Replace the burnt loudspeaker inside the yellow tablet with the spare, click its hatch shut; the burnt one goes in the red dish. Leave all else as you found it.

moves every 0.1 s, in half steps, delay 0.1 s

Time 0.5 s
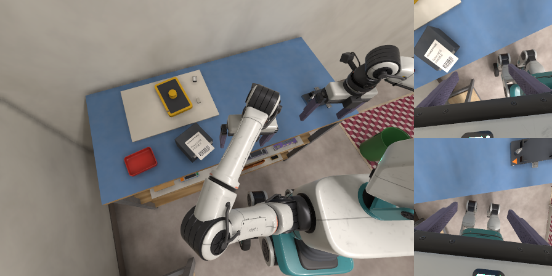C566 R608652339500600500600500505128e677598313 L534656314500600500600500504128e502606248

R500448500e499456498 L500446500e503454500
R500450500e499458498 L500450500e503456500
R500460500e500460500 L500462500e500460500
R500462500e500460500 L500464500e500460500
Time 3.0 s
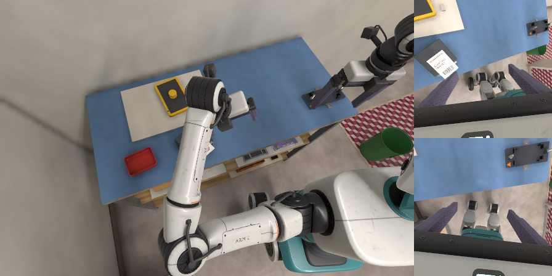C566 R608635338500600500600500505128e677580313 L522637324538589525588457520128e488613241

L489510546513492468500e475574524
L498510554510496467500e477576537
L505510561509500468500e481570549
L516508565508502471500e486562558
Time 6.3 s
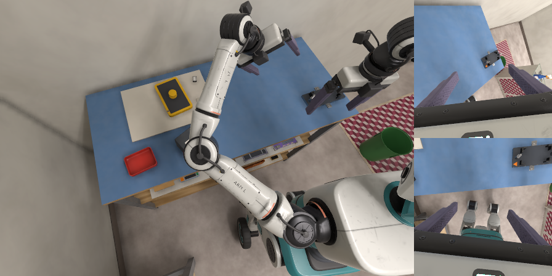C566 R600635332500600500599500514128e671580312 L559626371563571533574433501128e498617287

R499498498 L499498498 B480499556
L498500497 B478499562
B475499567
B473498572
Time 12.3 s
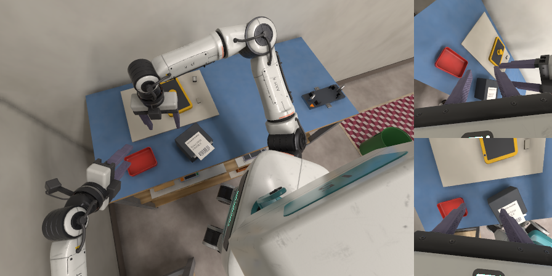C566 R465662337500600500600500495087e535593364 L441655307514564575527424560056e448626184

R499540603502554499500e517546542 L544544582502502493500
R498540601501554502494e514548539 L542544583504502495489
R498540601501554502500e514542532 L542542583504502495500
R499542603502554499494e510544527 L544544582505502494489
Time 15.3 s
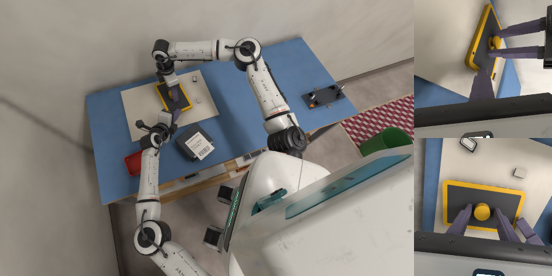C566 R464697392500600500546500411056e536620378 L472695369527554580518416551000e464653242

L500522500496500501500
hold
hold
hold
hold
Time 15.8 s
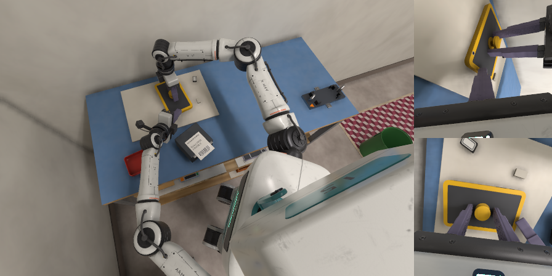C566 R464697392500600500546500411053e536620378 L472695369527554580519416551000e464653242

hold
R498504504
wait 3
R498502501500500500460
R498502501500500500460
R500502503500500500460
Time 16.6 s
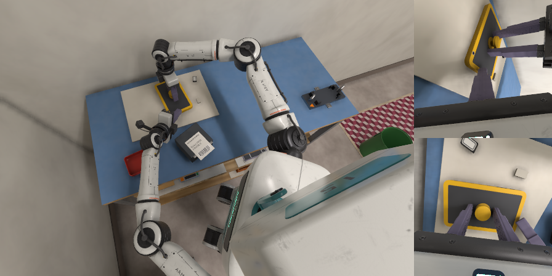C566 R463697392500600500546500411053e536620378 L472695370527554580519416551000e464653242

hold
R500504503498500501463
hold
R500500503
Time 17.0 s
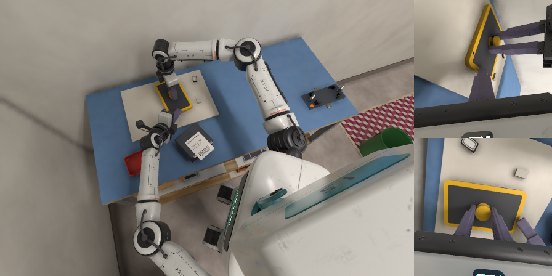C566 R463697392500600500546501411037e536620378 L472695370527554580519416551000e464653242

R500496503
R500490503
R498486501
R498494501
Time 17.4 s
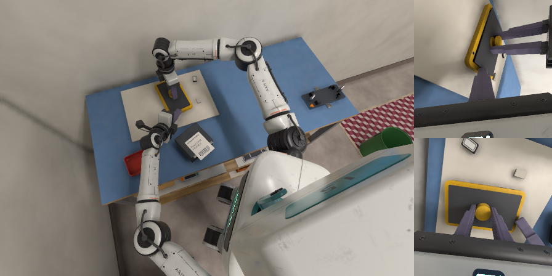C566 R463695393499600500546501411037e537620378 L472695370527554580519416551000e464653242

R499498498499500498500
hold
R500500500
hold
L498510501
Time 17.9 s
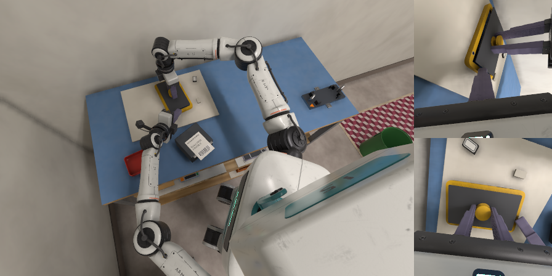C566 R463695393500600501545501411037e537619378 L472695370527554580519416551000e464653242

L494486499
L483454490
L468422477
R502488499 L461422454497500502500
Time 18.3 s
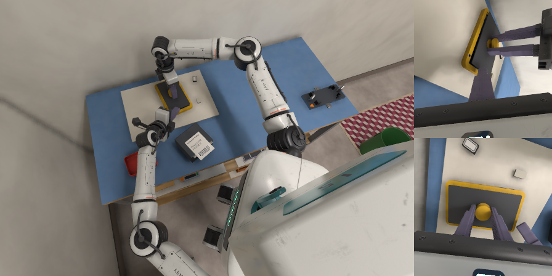C566 R463695393500600500546500411037e537620378 L469686367526556579519417553000e461647240

R507468502 L461438431492500503500e458446444
R528462511 L464452415490500503500e456450428
R563474521500504500500 L467460405490500503500e461456421
R586492528500506500500 L468464404488502501500e470458423
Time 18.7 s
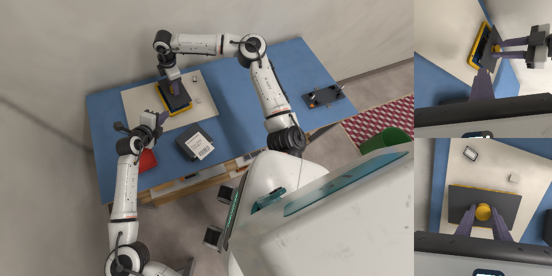C566 R470688395500600500544500410037e544617380 L460674349524561575521421558000e452636224

R593500531499506498500e588526524 L467464405488502501500e478464424
R591502532499506498500 L467462405488502504510
R591502532 L465464403488502504500
R593502531500504497500 L465464403487500502519
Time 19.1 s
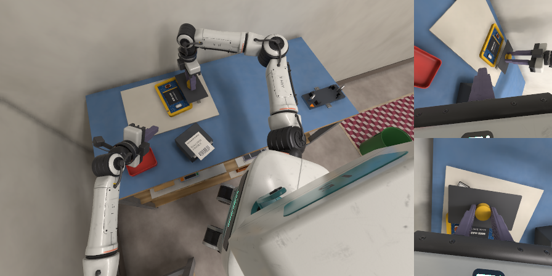C566 R491688402500600500541500409037e564624385 L453666328523568570523427564000e448628208

R592502529500506497500 L465462403487500502500
R590502530500506500500 L467462402490502503527
R591504532500506500500 L467464402490502503500
R586508528 L465464403487502502510e508470444
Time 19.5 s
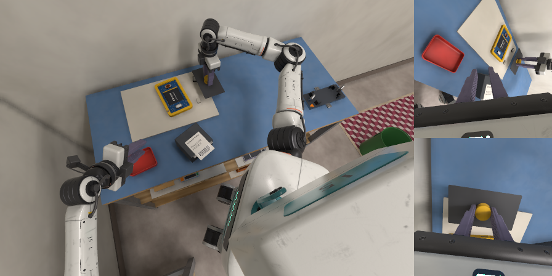C566 R511689409499600500537500407037e581633384 L445657307521574564524433570029e448623192

R576514525500504497500 L467464405487500502500
R553522518500504497500 L464462405488500504510
R524528509 L465464403488502504500
R507526502 L464464402487502502509
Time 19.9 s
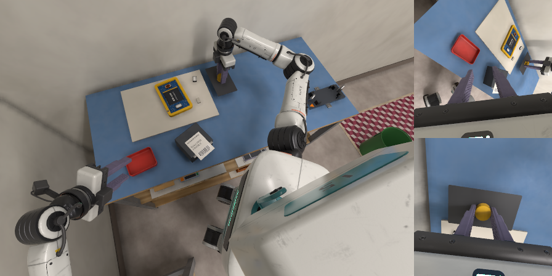C566 R523693413500600500535500406037e590640382 L438649286518580557526440575049e451618180

L464462405487500502500
L466462408490500503509
L469466411490500503500e516480468
L472472426490500503503e515480476
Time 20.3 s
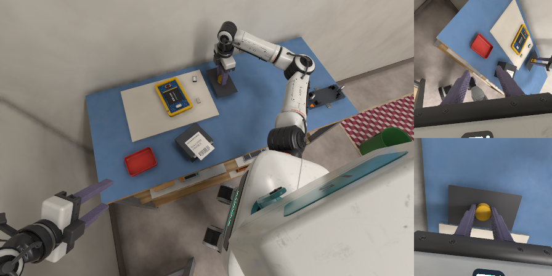C566 R523695413500600500535500406037e590641382 L430641265517585551527447580067e454614172

L482480449
L490490470496500501500
hold
L499500498
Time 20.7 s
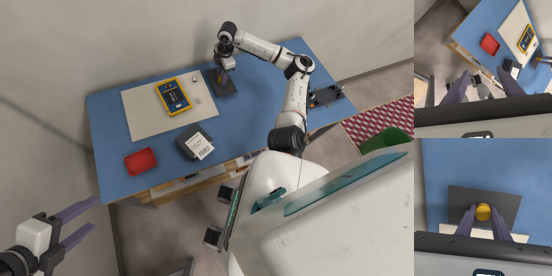C566 R523695413500600500535500406037e590641382 L428638258516586548528450582070e455613170

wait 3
L500500500
R502498499
hold
hold
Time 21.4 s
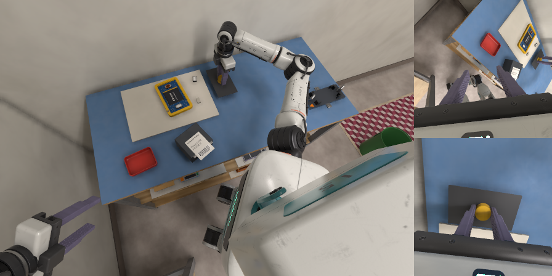C566 R523695413500600500535500406037e590641382 L427638258516587548528450582070e455613170

hold
R500514500
R500526500
R500528500
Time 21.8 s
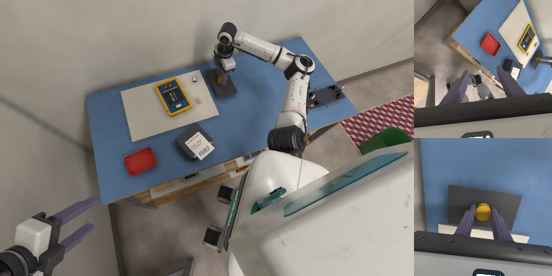C566 R523698413500600500535500406037e590641382 L427638258516587548528450582070e455613170

R500522500
R500518500
R502514499500500500517
R500508500
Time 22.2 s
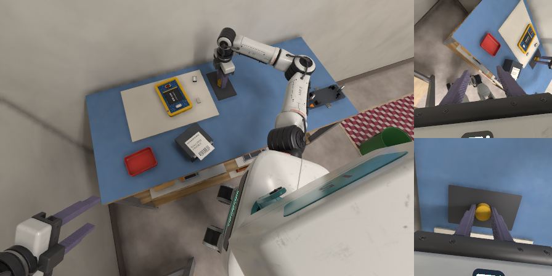C566 R523702413501600500535500406037e591641381 L427638258516587548528450582070e455613170

hold
hold
hold
hold
R500474500
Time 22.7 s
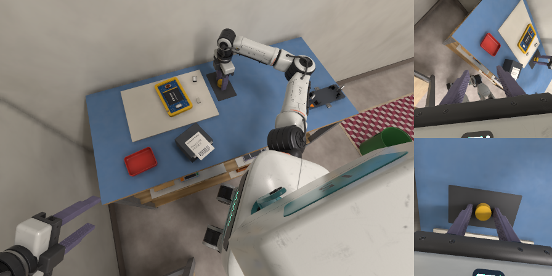C566 R523702413500600500535500406054e591641381 L427638258516586548528450582070e455613170

R497448500500498500500
R476444498500484500500
R452454496500466500500
R431474494500450500500
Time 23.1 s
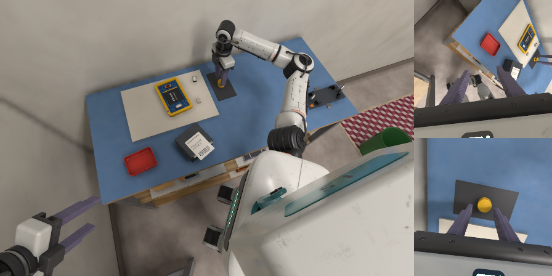C566 R518691412500600500547500412054e586637383 L428638258516587548528450582070e455613170

R417492492500440500500
R411500491500436500500
R411502491500436500497
R412500493500436500500e417464499
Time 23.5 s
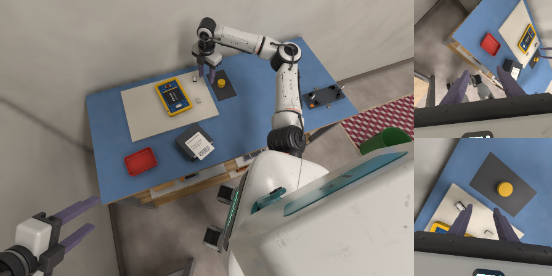C566 R499690410501600500582499443054e569628385 L427638258516587548528450582070e455613170

R411500494501436502496e418468494
R411500494501436502500e417478489
R412502493501436502500e412484486
R412502493500436503500
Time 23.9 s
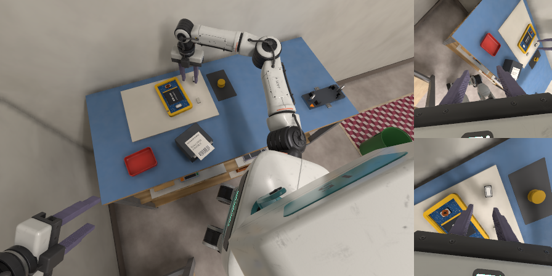C566 R479691409501600500599499489050e549623383 L427638258516587548528450582070e455613170

R412500493501436502497
R418500494501440502500
R425500493501446502500
R442500496501458502500
